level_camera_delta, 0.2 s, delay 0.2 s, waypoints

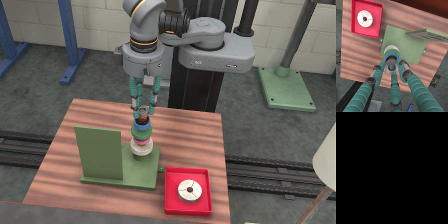R -31 551 613, 0 100 0, -60 0 -80, 36. Base. Camera 1499, 5 67 74, 100 -8 0

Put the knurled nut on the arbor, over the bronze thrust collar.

R501502500501601501490 B500501500
